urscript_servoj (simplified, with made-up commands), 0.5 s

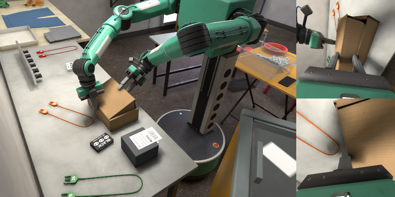R joints 86 -1 -115 38 120 -68 -57, 752 15 66, -7 21 -98, -100 1 8, 0. L joints 97 8 -127 110 31 -79 38, 597 4 111, 80 4 -60, -60 -3 -80, 44. Torso joints 661. Base. Camera 1004 778 744, -46 -64 -62, -83 55 5
right: servoj([1.4968, -0.0178, -2.0046, 0.6583, 2.1009, -1.1882, -0.9876])
right: rq_move(255)
left: servoj([1.7004, 0.1391, -2.2247, 1.9241, 0.5476, -1.3746, 0.6549])
left: rq_move(153)
set_torso([0.661])
set_base([0.000, 0.000, 0.0000])

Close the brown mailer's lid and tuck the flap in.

right: servoj([1.4970, -0.0174, -2.0043, 0.6600, 2.1020, -1.1903, -0.9865])
left: servoj([1.7217, 0.1829, -2.1618, 1.8986, 0.7592, -1.2550, 0.5123])
left: rq_move(115)
set_base([0.000, 0.000, -0.0002])
